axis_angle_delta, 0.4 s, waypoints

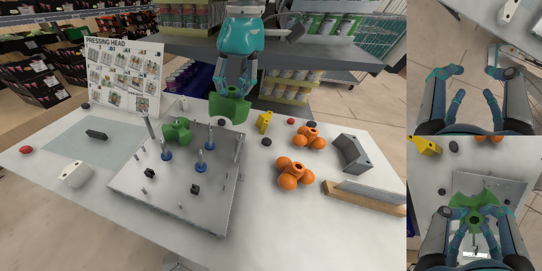R 430 -130 1066, -1 0 -100, -41 91 1, 26, tips 0 -19 122, 21 0 122, 0 20 122, -22 0 122. L 272 421 1014, 1 0 -100, 67 -74 1, 54, tips 0 34 123, 33 0 123, 0 -34 123, -33 0 123. Base. Head -10 46. Camera 155 -14 1216, 68 -12 -72, -18 -98 0

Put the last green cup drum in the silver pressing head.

right position: 1.5 4.1 -5.4; rotation: -0.02 -0.01 1.00 7.6; gripper: 1.1; thumb: 0.0 1.2 -0.5; index: -2.3 0.3 -1.2; middle: -0.1 -2.3 -1.3; ring: 2.4 0.3 -1.3
left position: 0.0 0.0 0.0; gripper: 5.4; thumb: 0.0 -0.1 0.0; index: 0.0 0.0 0.0; middle: 0.0 0.0 0.0; ring: 0.0 0.0 0.0
base: 0.0 0.0 0.0
